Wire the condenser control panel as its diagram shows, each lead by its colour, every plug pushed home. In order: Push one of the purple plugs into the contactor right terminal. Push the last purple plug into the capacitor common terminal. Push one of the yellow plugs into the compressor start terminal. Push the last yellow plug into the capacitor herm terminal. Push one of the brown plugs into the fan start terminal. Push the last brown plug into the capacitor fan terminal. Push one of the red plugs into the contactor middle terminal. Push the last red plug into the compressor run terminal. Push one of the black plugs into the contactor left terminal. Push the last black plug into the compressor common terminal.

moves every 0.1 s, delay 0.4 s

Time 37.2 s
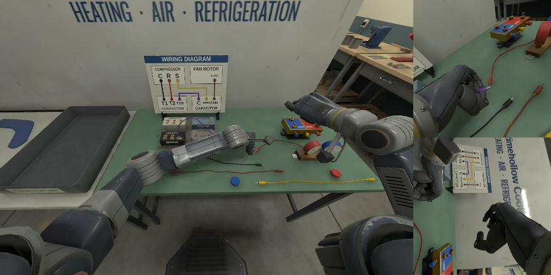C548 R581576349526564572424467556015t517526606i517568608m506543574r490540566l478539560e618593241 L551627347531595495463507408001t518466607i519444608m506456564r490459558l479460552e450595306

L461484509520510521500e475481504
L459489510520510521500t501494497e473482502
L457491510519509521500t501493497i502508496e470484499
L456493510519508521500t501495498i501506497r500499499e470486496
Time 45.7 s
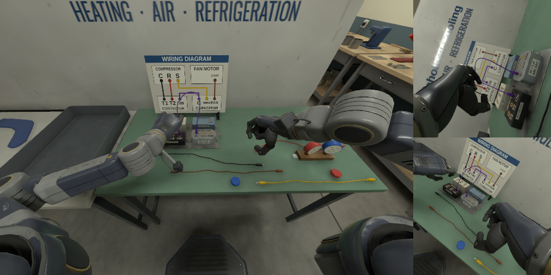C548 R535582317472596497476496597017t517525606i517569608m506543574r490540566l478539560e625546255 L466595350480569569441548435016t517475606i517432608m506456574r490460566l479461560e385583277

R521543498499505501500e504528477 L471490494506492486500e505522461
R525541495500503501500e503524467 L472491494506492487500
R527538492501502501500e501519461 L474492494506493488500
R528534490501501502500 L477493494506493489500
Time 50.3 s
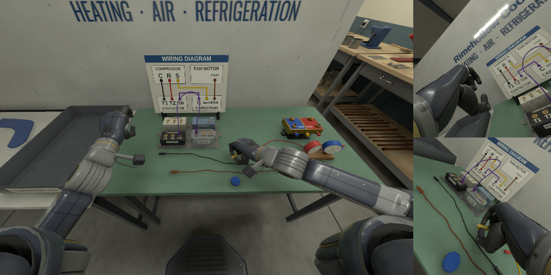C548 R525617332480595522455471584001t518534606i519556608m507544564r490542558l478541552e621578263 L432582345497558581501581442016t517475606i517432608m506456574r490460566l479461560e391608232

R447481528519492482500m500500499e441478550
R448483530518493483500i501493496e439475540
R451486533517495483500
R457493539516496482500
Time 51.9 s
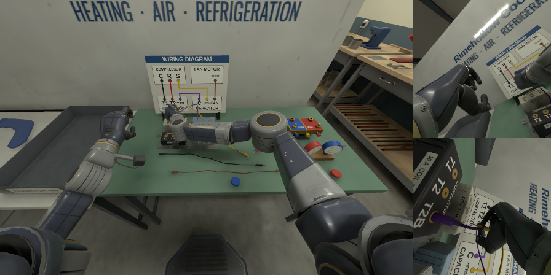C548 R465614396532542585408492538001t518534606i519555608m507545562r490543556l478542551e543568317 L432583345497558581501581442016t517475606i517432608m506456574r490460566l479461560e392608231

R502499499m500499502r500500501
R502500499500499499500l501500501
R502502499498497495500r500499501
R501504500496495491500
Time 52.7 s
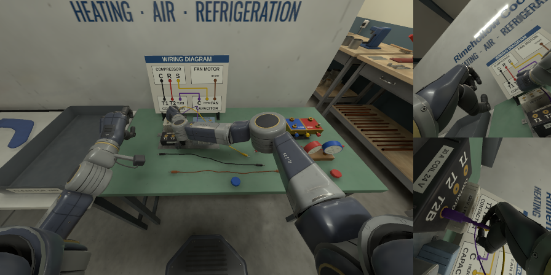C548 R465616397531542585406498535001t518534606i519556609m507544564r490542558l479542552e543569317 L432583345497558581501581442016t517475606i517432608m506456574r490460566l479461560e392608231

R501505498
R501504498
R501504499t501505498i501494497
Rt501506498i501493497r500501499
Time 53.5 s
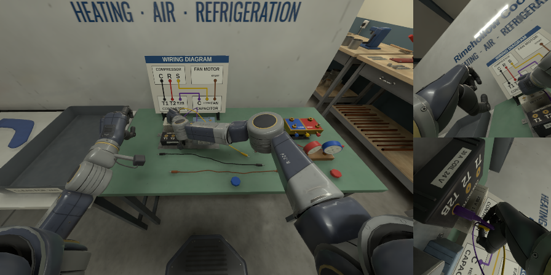C548 R465620398531542585405506532001t516534606i518556609m507544564r490542558l479542552e541569317 L432583345497558581501581442016t517475606i517432608m506456574r490460566l479461560e392608231

R502494499
R501493500
R500495501t502506497i500493496
R500500501t501504498i499495497
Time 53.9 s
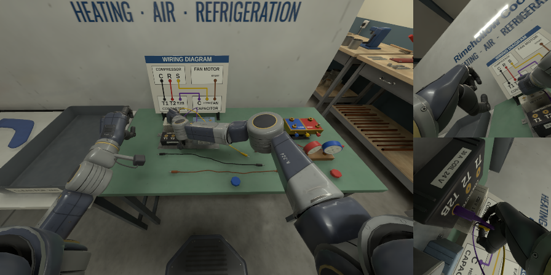C548 R465620397531542585405506532001t516534606i520556609m507545563r490543557l478542551e541569317 L432583345497558581501581442016t517475606i517432608m506456574r490460566l479461560e392608231

R501503500m500500501
R501505499m500500502r500500501l500500501
R501506499e498501499
hold
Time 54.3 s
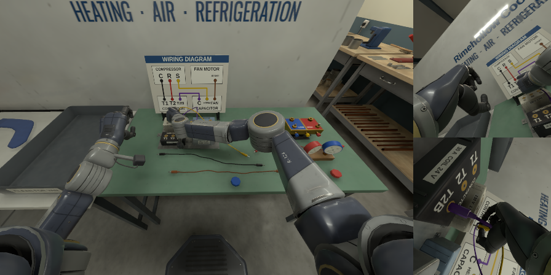C548 R465618398532542585405506532001t517534607i520555609m507545563r490543556l478542551e542568317 L432583345497558581501581442016t517475606i517432608m506456574r490460566l479461560e392608231

Rt501505498i501494497
R502502499t502506497i502493496m500500499r499500499
Rt502507497i502492496l500500499
R502501499t502508496i501491495
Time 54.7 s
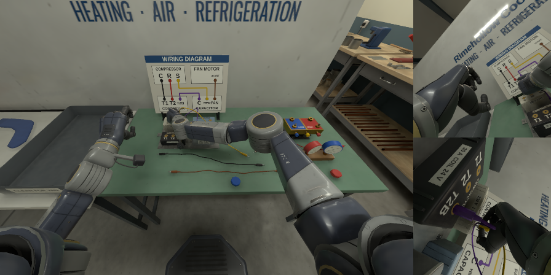C548 R465620398531542585405506532001t516534606i518556609m507545564r490543557l478542552e541568317 L432582345497558581501581442016t517475606i517432608m506456574r490460566l479461560e391608231

R502497499t502509496i501490494m500500499
R502493498r500501499
R502493496t502507497i502492496
R502496494t501505498i501494497
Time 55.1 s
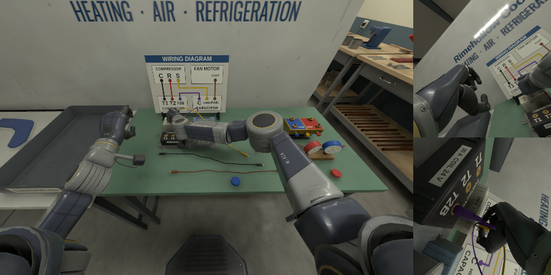C548 R465620398531542585405506532001t516534606i519556609m507545564r490542557l478542552e541568317 L432582345497558581501581442016t517475606i517432608m506456574r490460566l479461560e391608231

R501500495t501504498i501495497m500500501
R501503498r500499501l501500501
R501505499m500500502
R501505499r500499501
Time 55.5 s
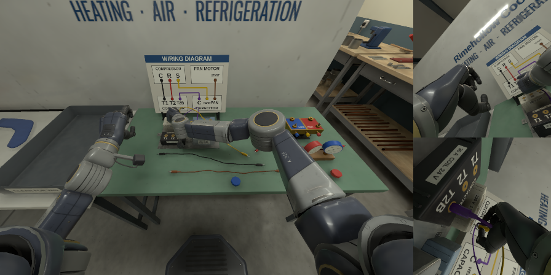C548 R465618397531542585405506532001t517534606i519555609m507545563r490543556l478542551e542567317 L432582345497558581501581442016t517475606i517432608m506456574r490460566l479461560e391608231

R501503499
Rt501505498i501494497
Rt501506498i501493497m500500499r500501500
Rt501507497i501492496r500501499l500500499
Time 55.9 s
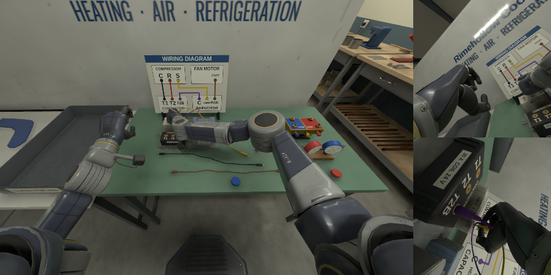C548 R465619397532542585405506532001t517534606i519556609m507545564r490542557l478542552e542568317 L432582345497558581501581442016t517475606i517432608m506456574r490460566l479461560e391608231

Rt502508496i502491495m500500498
R501497499t502509496
R501493499
R500493500t501508497
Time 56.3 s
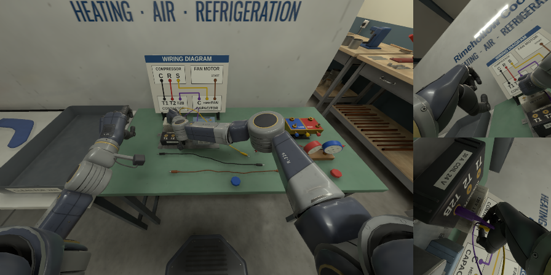C548 R465620397532542585405506532001t516534606i519556609m507545564r490543557l478542552e542568317 L432582345497558581501581442016t517475606i517432608m506456574r490460566l479461560e391608231

R498496501t501505498i499494497
R498500501t501504498i499495497m500500501
R500503499r500500501l501500501
R501505499m500500502
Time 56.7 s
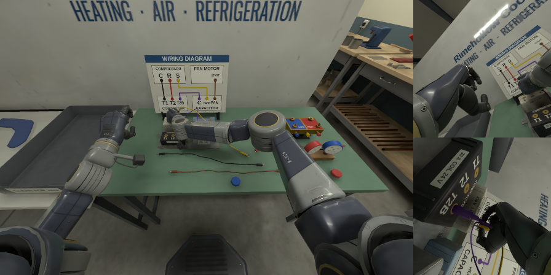C548 R465618396531542585405506532001t517534606i521556609m507545563r490543556l478542551e542567317 L432582345497558581501581442016t517475606i517432608m506456574r490460566l479461560e391608231

R501505499
R501503499
hold
hold
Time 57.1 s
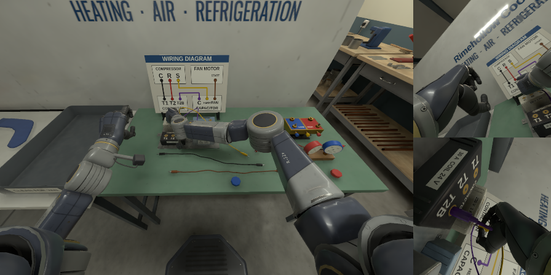C548 R465619397532542585405506532001t517534607i519555609m507545564r490543557l478542552e541568317 L432582345497558581501581442016t517475606i517432608m506456574r490460566l479461560e391608231

R501498499t501506497i501493496
R501495499m500500499r500500499
R500495499l500500499
R499498500t501505498i501495497
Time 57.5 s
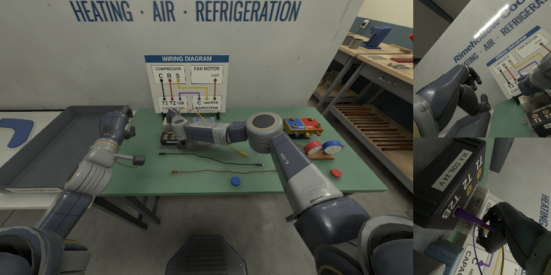C548 R464620397532542585405506532001t517534607i519555609m507545565r490543557l479542552e541569317 L432582345497558581501581442016t517475606i517432608m506456574r490460566l479461560e391608231

R496499501l500500501e491499499
R494499501m500500501r500500501e490497498
R494498501
R495499501
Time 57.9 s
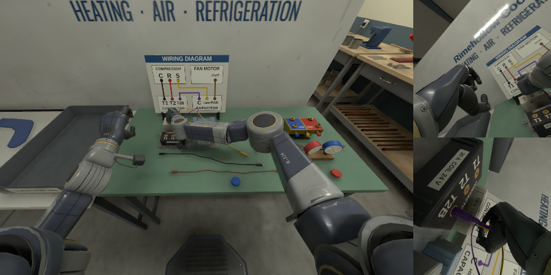C548 R464619397531542585405506532001t517534607i518555609m507545564r490543557l478542551e541568316 L432582345497558581501581442016t517475606i517432608m506456574r490460566l479461560e391608231

R500499500
R505499497
R508498497
R508498497
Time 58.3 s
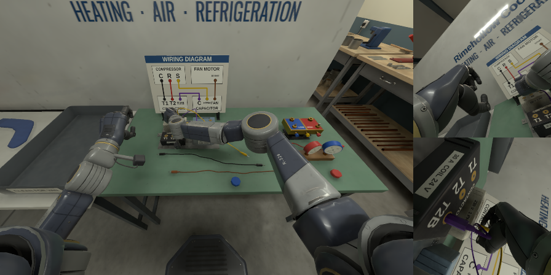C548 R462619398531542585405506532001t517534607i518555609m507545565r490543558l478542553e537568316 L432583345497558581501581442016t517475606i517432608m506456574r490460566l479461560e392608231

R507498497
R505499497
R503501498
R502503499
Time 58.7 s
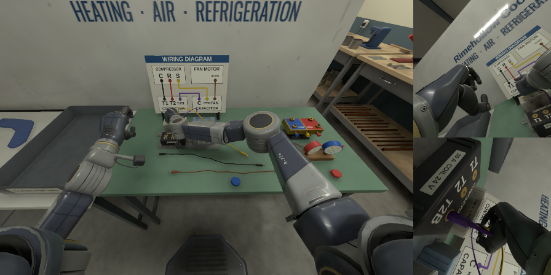C548 R463619398531542585405506532001t517534607i518555609m507545565r490543558l478542553e539568316 L432583345497558581501581442016t517475606i517432608m506456574r490460566l479461560e392608231

R501504499
R500504499
hold
Ri501494497
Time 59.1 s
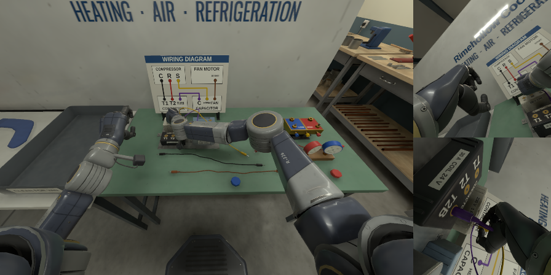C548 R465619397531542585405506532001t517534607i518555609m507545565r490543558l478542553e541568317 L432583345497558581501581442016t517475606i517432608m506456574r490460566l479461560e392608231

Rt502506497i502493496m500500499r500500499l500500499
R501501499t502507497i502492496
Rt502508496i502492495
Rt502509496i501491495m500500499r500501499l500500499
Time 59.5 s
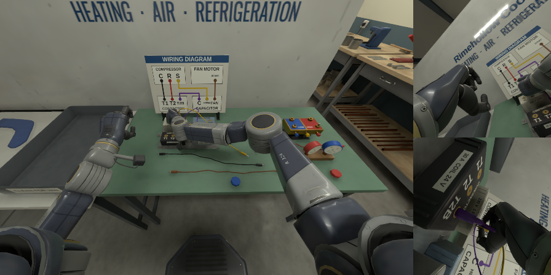C548 R464621397532542585406506532001t516534607i518556609m507545565r490543558l478542553e540569317 L432583345497558581501581442016t517475606i517432608m506456574r490460566l479461560e392608231

hold
hold
R502501499500504500500
R502501500500509500500
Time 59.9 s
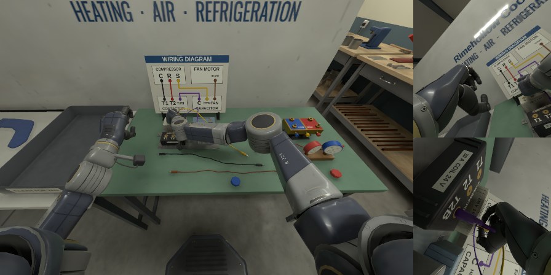C548 R464621397531542585405506532001t516534607i520555609m507545564r490543557l478542552e540568317 L432583345497558581501581442016t517475606i517432608m506456574r490460566l479461560e392608231

R502500500500512500500
R502500500500513500500
R502501500500512500500
R501501499500511500500
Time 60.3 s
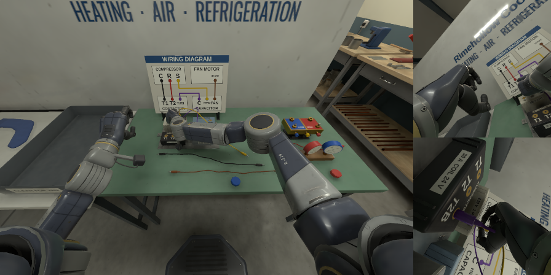C548 R464621397533542584406506534001t516534607i520555609m507545563r490543556l478542551e539569316 L432583345497558581501581442016t517475606i517432608m506456574r490460566l479461560e392608231

hold
hold
hold
R503500498502500503500
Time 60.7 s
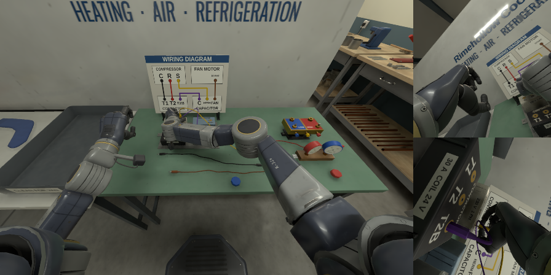C548 R465621398549542576415506552001t516534607i520555609m507545563r490543556l478542551e531570314 L432583345497558581501581442016t517475606i517432608m506456574r490460566l479461560e392608231

R504500498504500505500
R504502498503500504500
R503503498
hold
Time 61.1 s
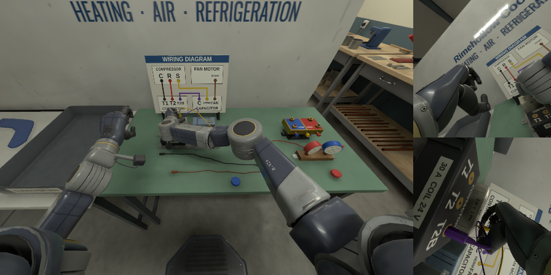C548 R465621397552542574417505555001t517534607i520555609m507545563r490543556l478542551e527571313 L432583345497558581501581442016t517475606i517432608m506456574r490460566l479461560e392608231

R502503499
hold
hold
R503504498t502512494i501488492r500499500
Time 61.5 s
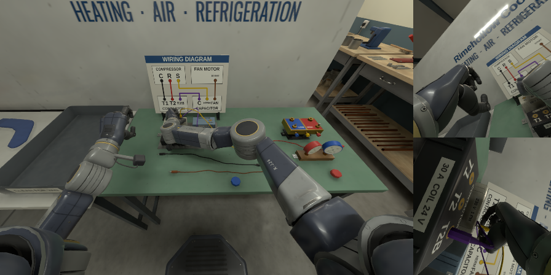C548 R466621397550542576417499555001t517534607i520556609m507545563r490543556l478542551e530572313 L432583345497558581501581442016t517475606i517432608m506456574r490460566l479461560e392608231

R504506497500500501500t503521487i503480485m500500501r500499501l501500501
R504508497501500502500t506529478i506473475
R504510498501500502500i506472474r499500500e499503500
R503510497501500502500t507529478m500500499
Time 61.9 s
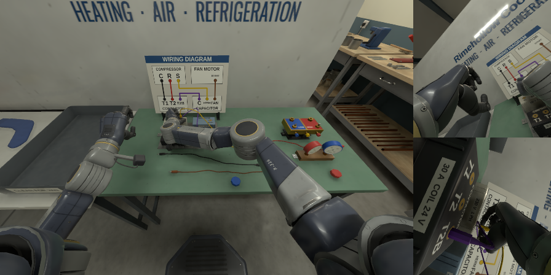C548 R466621397550542576417499555001t516535607i520556609m507545563r490543556l478542551e530572313 L432583345497558581501581442016t517475606i517432608m506456574r490460566l479461560e392608231

R502512497l500500499
R502515498i508470474r500501499
R502517498
R502517498499499501500
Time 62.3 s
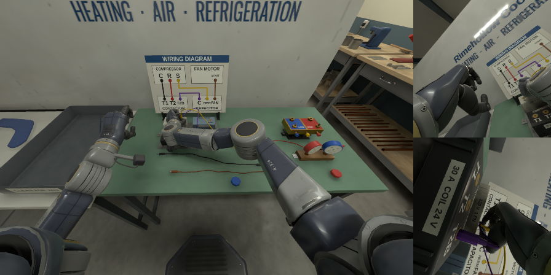C548 R466622397549542577417495555000t514536606i518557609m507545564r490543557l478542552e530572314 L432582345497558581501582442016t517475606i517432608m506456574r490460566l479461560e391608232

R502516498
R501510499497500498500
R500504500496500495500
R500503500
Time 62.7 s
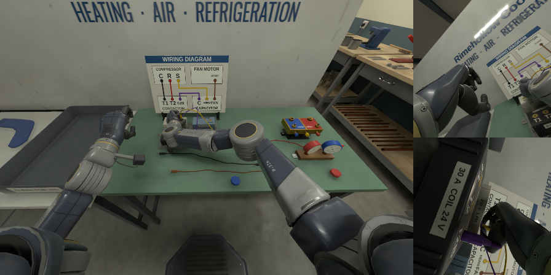C547 R466623398548541577417493555000t513538605i518558609m507545563r490543556l478542551e529573314 L432582346497558582501582442016t517475606i517432608m506456574r490460566l479461560e391608233

hold
R501503499
hold
hold
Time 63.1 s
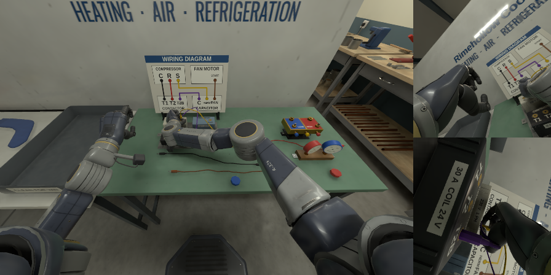C548 R466623398549542576417496556000t514538606i518558609m507545563r490543556l478542551e529573314 L432582346497558581501581442016t517475606i517432608m506456574r490460566l479461560e391608232

R501501499t507527479i507471475
R502500499500500500500t506520487i506477482m500500502r500499501l500499501
R502499499t504506496i502492493m500499507r500499504l501499503
Rt503494500i500505498r500496507l501498507
Rt502492501i499508499m499500505r500498508l501499504
R501500499t502491502i499508500r500499505
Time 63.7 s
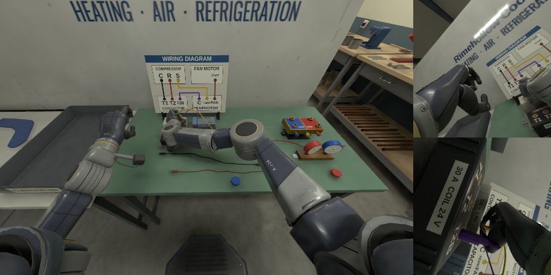C548 R466623397549542576417498555000t514538606i518558609m507545563r490543556l478541551e530572314 L432582345497558581501581442016t517475606i517432608m506456574r490460566l479461560e391608232

Rt501493501i499506500m500500502r500500502l500500502
Ri499504500m500500502r500500501
Rm500500502r500500501
R501497499499501500500t500504498i500497499m500500502
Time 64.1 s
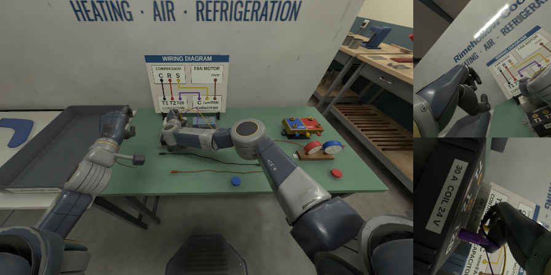C548 R467623397550542576417498556007t517531606i518562607m506544570r490540564l479539557e530572313 L432582345497558581501581442016t517475606i517432608m506456574r490460566l479461560e391608231

R502493501497502500500t501512496i502490497m500500499r500501498l501500499
R502493501496502500500t501518493i503484493m500500497r500500497l501500497
R502496500t501515494i502486494r500500497
Rt499493503i499506503m500500502r500500502l500500502
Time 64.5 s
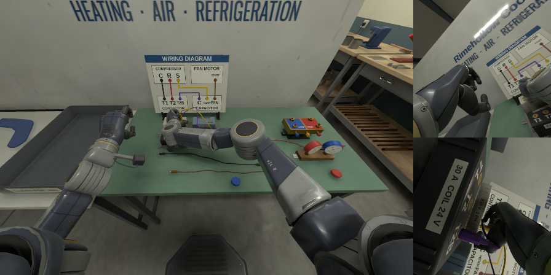C548 R467623397550542576417498556014t518526607i517566607m506544573r490540566l478539558e530572313 L432582345497558581501581442016t517475606i517432608m506456574r490460566l479461560e391608231

Rt499492503i499507503m500500502r500500502
Rt499491503i499509503m500500502r500500502l500500502
Rt500497501i500503501m500500502r500500501l500500501
Rt500501500i500499500
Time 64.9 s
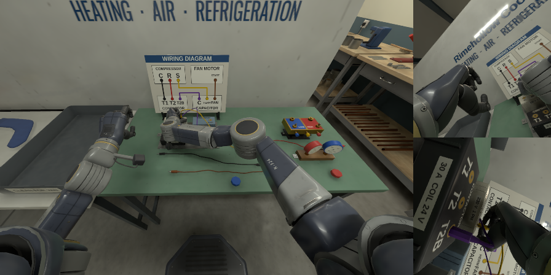C548 R467621397551546573418500557001t518536604i518559606m506544570r490540563l479539556e529571313 L432582345497558581501581442016t517475606i517432608m506456574r490460566l479461560e391608231

Rt500502499
hold
R503499499
hold
hold
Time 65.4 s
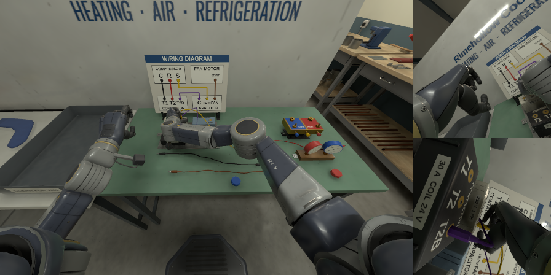C548 R467621397551545573418500557011t517529607i518565608m506544574r490540566l478539559e530571313 L432582345497558581501581442016t517475606i517432608m506456574r490460566l479461560e391608231

hold
Rt500503500i500495500
hold
Rt500503500i501494500
Rt500503500i501494500
Ri500500499
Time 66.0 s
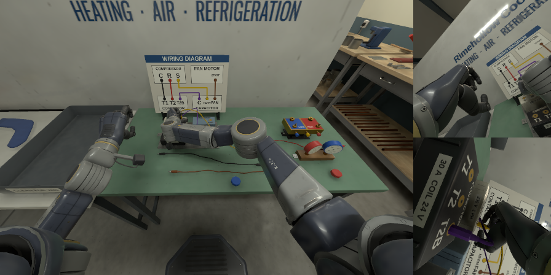C548 R467621397551545573418500557010t517529606i518565608m506544574r490540566l478539559e530571314 L432582345497558581501581442016t517475606i517432608m506456574r490460566l479461560e391608231

Rt500503500
R502500499t500503500
Rt500498500i500499500
Rt501503497i501493497m500500499r500500499l501500499
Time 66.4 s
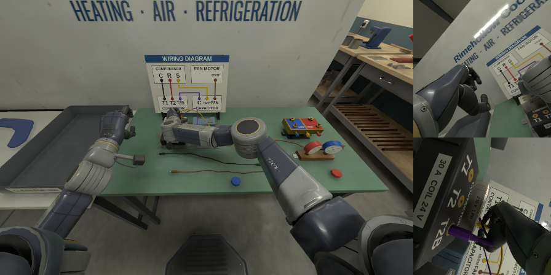C548 R467621397551545573418500557004t517533606i518560609m506544574r490540566l478539559e530571314 L432582345497558581501581442016t517475606i517432608m506456574r490460566l479461560e391608231

Rt501510494i502488494m500500497r500500497l501500497
Rt502514492i503485491m500500497
Ri503487492m500500497r500500497l501500497
Rt501508496i502490495m500500497r500500497
Rt501509496i502489495m500500497r500500497l500500498
